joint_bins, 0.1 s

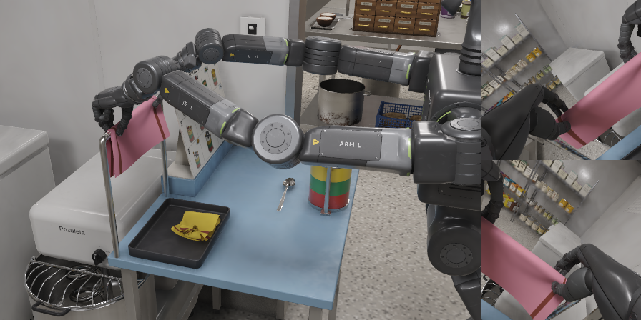R joints 93 9 -82 39 -119 45 -148, 770 -81 1157, 32 9 -94, 94 11 33, 15, tips 15 31 125, 25 61 127, 7 59 127, -10 42 57, -22 41 52. L joints 84 4 -34 33 35 -58 8, 770 116 1159, 25 -11 -96, -95 15 -26, 15, tips 15 -31 126, 24 -62 127, 7 -59 126, -11 -42 57, -22 -41 52. Torso joints 369. Base. Camera 160 1109 1642, 26 -85 -45, -96 -29 0

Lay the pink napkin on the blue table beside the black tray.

128 128 128 128 128 128 128 0 128 128 128 128 128 128 128 128 128 128 128 128 128 128 128 128 129 128 131 128 126 129 0 128 128 128 128 128 128 128 128 128 128 128 128 128 128 128 128 128 128 128
